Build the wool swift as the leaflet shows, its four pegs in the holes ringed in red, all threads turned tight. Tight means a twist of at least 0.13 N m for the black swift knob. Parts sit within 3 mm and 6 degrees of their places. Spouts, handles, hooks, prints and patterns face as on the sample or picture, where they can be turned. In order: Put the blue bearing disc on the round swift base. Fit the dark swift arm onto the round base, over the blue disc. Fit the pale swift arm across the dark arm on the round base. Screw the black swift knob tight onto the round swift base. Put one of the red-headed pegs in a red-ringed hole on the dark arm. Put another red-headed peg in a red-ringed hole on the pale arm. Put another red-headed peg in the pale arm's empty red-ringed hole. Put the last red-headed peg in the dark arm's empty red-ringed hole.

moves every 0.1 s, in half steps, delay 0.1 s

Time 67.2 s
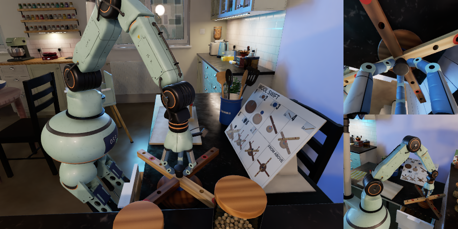C524 R502606379500600500464500407030t500478646i520512646m480511646e459479420

R501500496500612500500
R501500496500614500500
R500500498500610500500
R500500498500610500500
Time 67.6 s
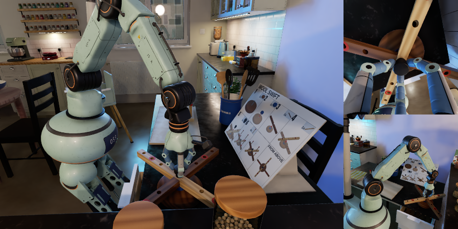C524 R502606379499600500407500464030t500478646i520512646m480511646e459479420

R500500498500594500500
R500500498500572500500t500516493i481488489m519489490
R500500498500540500500t500506498i493496497m507496497
R500500498500510500500t500499500i501500500m499500500
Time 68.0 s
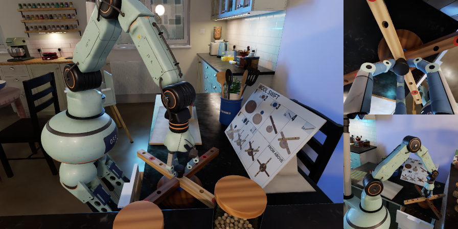C524 R502606379500600500401500517031t500478647i521512647m479512646e459479419

R498500500500474500500t500497500i503501500m498501500
R498500500500444500500t500495500i504502500m497502500
R500500500498416500500t500491500i507504500m494505500
R500500500498396500500i505503500
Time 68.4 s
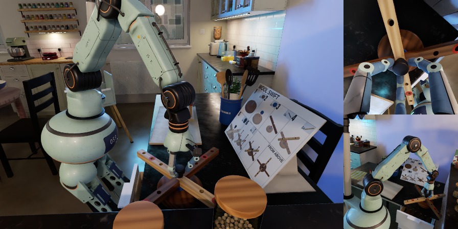C524 R502606379500600500405500470045t500469647i526515647m474515647e459479420

R500500500500390500500t500496500m497502500
R500500500500390500500
R500500500500388500500
R500500500500388500500
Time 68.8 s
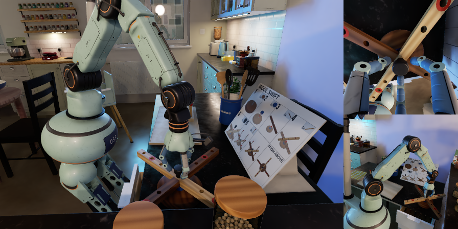C524 R502606379500600500448500414049t500467647i528516647m472516647e459479420

R500500500500388500500
R500500500498388500500
R500500500498386500500
R500500500500388500500
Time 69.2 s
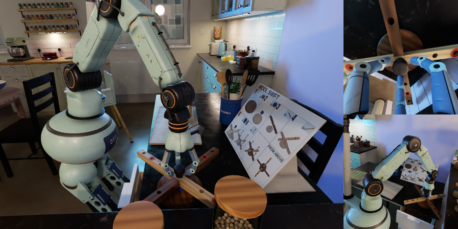C524 R502606379500600499530499405049t500467647i528516647m472516647e459479420

R500500500500390502500
R500500500500388500500
R500500500500388500500
R500500500500388500500
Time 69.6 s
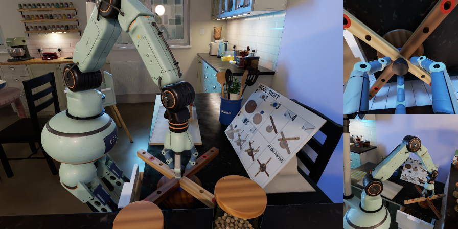C524 R502606379500600500590500457049t500467647i528516647m472516647e459479420

R500500500498388500500
R500500500498386500500
R500500500500388500500
R500502500500388502500
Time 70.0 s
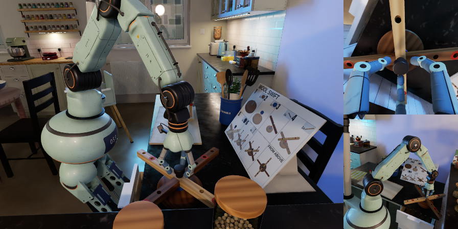C524 R502606379500600500588499548049t500467647i528516647m472516647e459479420

R500500500498390500500
R500500500498388500500
R500500500500388500500
R500500500500388500500
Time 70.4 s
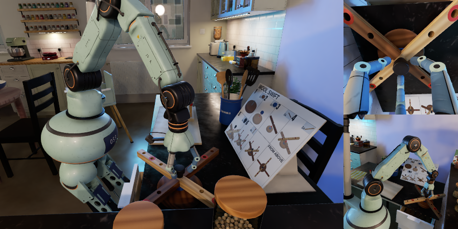C524 R502606379500600500533499594049t500467647i528516647m472516647e459479419

R500500500498390500500
R500500500498392500500
R500500500500406500500
R500500500500426500500t500507500i495497500m505497500
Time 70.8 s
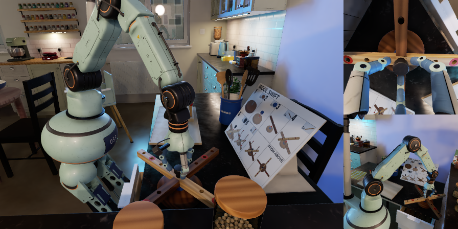C524 R502606379500600501458500591049t500467647i528516647m472516647e459479419

R500500500500460500500t500513500i490494500m510494500
Rt500513500i490494500m510494500
Rt500503499i497498499m504498499
R500500500500500500500t500509495i488493494m512493494
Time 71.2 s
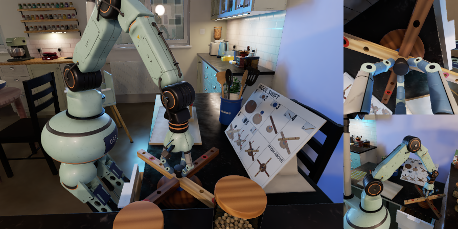C524 R502606379500600501442500582033t500476648i522513648m478512647e459479419

Rt500517490i478487487m521488487
Rt500521489i474485484m525485484
R500498500500504500500i475485485
R500498500500528500500
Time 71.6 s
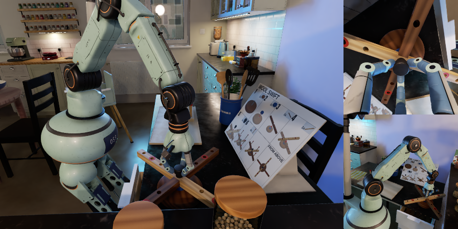C524 R502606379500600501443499582030t500478646i520512646m480512646e459479419

R500498500500556500500
R500498500500584500500
R500498500500602500500
R500498500500610500500
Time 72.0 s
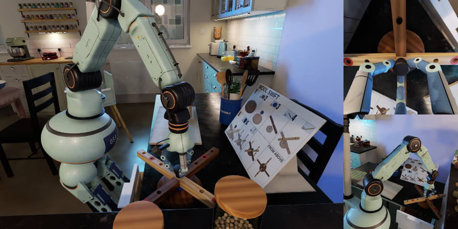C524 R502606379500600500496500600030t500478646i521512646m480512646e459479419

R500498500500612500500
R500498500500612500500
R500498500500612500500
R502498500502614500500
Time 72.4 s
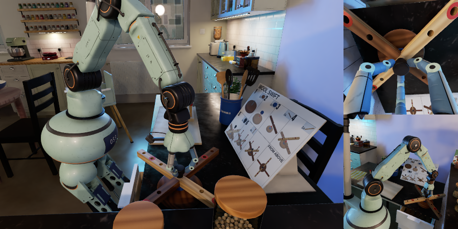C524 R502606379500600500572500570030t500478646i521512646m480512646e459479420

R502498500502614498500
R500498500500614498500
R502498500500614500500
R502498500500612500500
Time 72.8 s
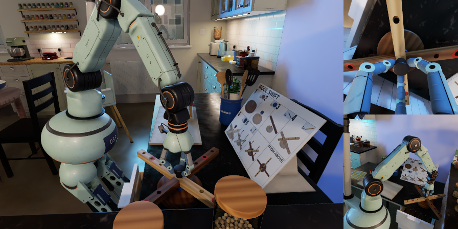C524 R502606379500600500600500493030t500477646i521512646m480511646e459479420

R502498500500612500500
R502498500500612498500
R502498498500612498500
R502498498500612500500
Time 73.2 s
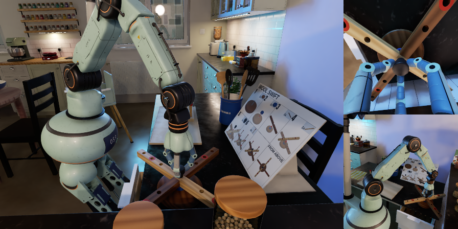C524 R502606379500600500562500422030t500477646i520512646m480511646e459479420

R502498498500614500500
R502498498500614498500
R500498498500612498500
R500498498500614500500
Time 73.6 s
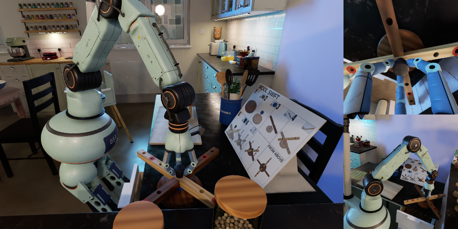C524 R502606379500600500483500401030t500477646i520512646m480511646e459479420

R502498498500612500500i476485485m523486486
R502498498500610500500
R500498498500612500500
R500498498500612500500
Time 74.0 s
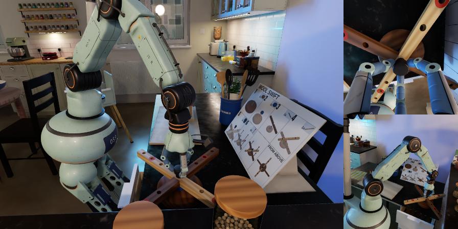C524 R502606379499600500416500446030t500477646i520512646m480511646e459480419

R500498498500608500500
R500498498500594500500
R500498498500572500500t500515493i482488490m518489490
R500498498500542500500t500505498i493496497m506496497
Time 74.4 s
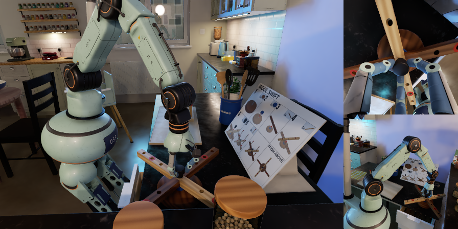C524 R502606379499600501401499512030t500477646i520512646m480511646e459480419

R500498498498510500500t500499500i501500500m499500500
R500498500498474500500t500497500i503501500m498501500
R500500500500442500500t500495500i504502500m497502500
R500500500500416500500t500493500i506503500m495504500
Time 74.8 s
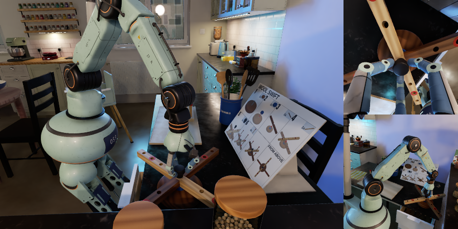C524 R502606379500600500400500498037t500474646i523513646m476512646e459479419

R500500500500396500500
R500500500500390500500
R500500500500388500500
R500500500500386500500
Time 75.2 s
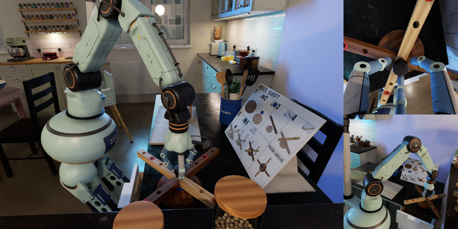C524 R502606379500600500432500427048t500468646i528516646m472516646e459479419

R500500500500388500500
R500500500500388500500
R500500500498388500500
R500500500498390500500
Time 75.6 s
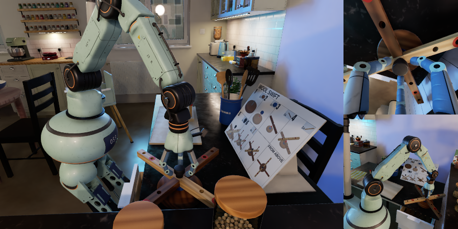C524 R502606379500600499519499402048t500468646i528516646m472516646e459479420

R500500500500388500500
R500500500500390500500
R500500500500386500500
R500500500500388502500
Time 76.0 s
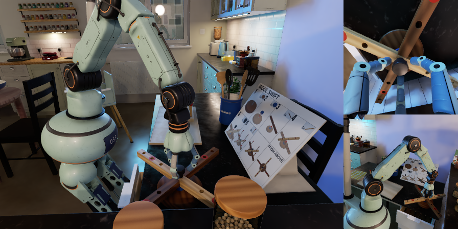C524 R502606379501600500580500439048t500468646i528516646m472516646e459479420

R500500500498390502500
R500500500498388500500
R500500500500388500500
R500500500500388500500
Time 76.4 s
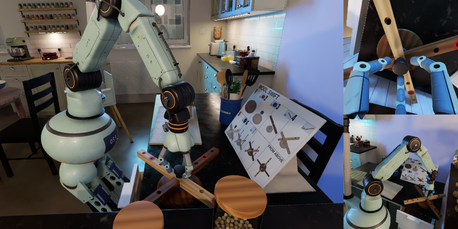C524 R502606379500600500599500517048t500468646i528516646m472516646e459479420

R500500500500386500500
R500500500500386500500
R500500500498388500500
R500500500498388500500
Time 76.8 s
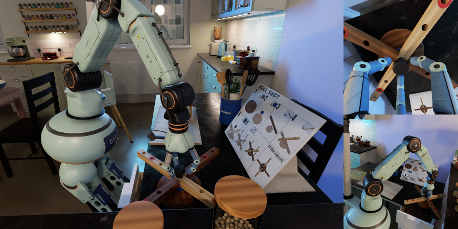C524 R502606379501600500553499585048t500468646i528516646m472516646e459479419

R500500500500388502500
R500500500500388502500
R500500500500392500500
R500500500500406498500
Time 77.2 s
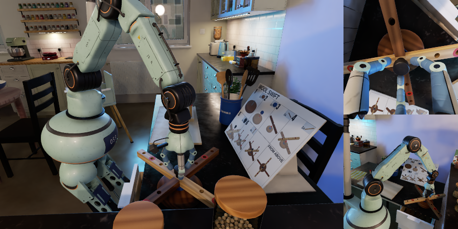C524 R502606379500600501474499596048t500468646i528516646m472516646e459479419

R500500500500428500500t500505500i495497500m504498500
R500500500498460500500t500511500i490494500m510495500
R500500500t500511500i490494500m510495500
Rt500505500i496498500m504497500
